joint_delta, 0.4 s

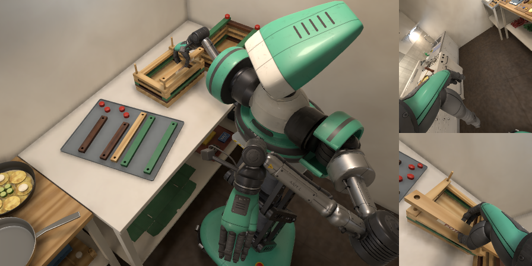R joints -26 3 107 120 38 -90 -7, -98 -642 181, 0 0 -100, 19 -98 0, 25, tips 15 26 124, 23 66 126, 6 66 125, -10 43 56, -19 37 58. L joints 106 53 -71 121 75 -115 87, 409 198 450, 0 1 -100, -87 -50 0, 96, tips 15 12 123, 21 -106 124, 4 -106 125, -13 -107 122, -28 -104 102. Torso joints 388. Base. Camera 674 420 1244, -40 -49 -77, -76 65 -3

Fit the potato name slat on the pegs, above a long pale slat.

R521464475474480563473485t501514497i499492498m500494498r500500500l501500500 B500500500
